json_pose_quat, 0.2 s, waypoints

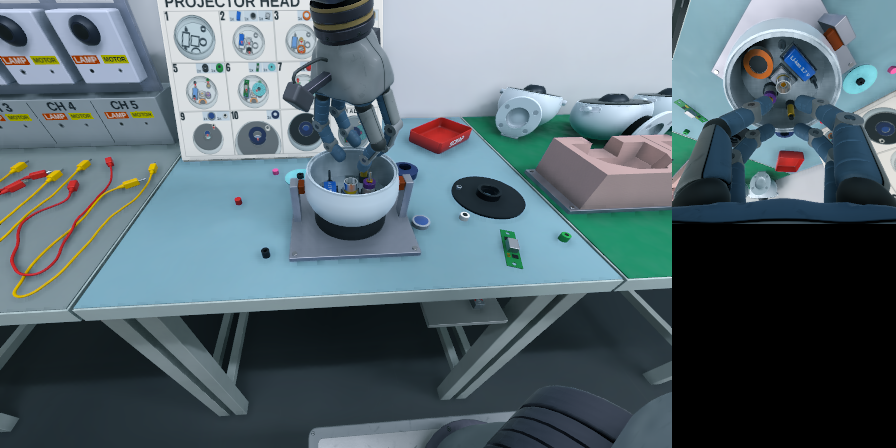R 672 127 885, 19 -18 -97, 70 72 0, 24, tips 18 -20 147, 18 20 147, -18 20 146, -18 -19 146. Base. Head -4 43. Camera 317 184 1071, 73 -5 -68, -7 -100 0
{"arm": {"position": [0.672, 0.127, 0.885], "rotation": [0.121, 0.373, 0.919, -0.047], "gripper": 0.024, "thumb": [0.018, -0.020, 0.147], "index": [0.018, 0.020, 0.147], "middle": [-0.018, 0.020, 0.146], "ring": [-0.018, -0.019, 0.146]}, "base": [0.000, 0.000, 0.000], "head": [-0.068, 0.752]}

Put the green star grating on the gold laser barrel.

{"arm": {"position": [0.669, 0.115, 0.891], "rotation": [0.121, 0.389, 0.912, -0.054], "gripper": 0.034, "thumb": [0.019, -0.027, 0.147], "index": [0.018, 0.026, 0.147], "middle": [-0.018, 0.026, 0.146], "ring": [-0.018, -0.026, 0.146]}, "head": [-0.070, 0.752]}
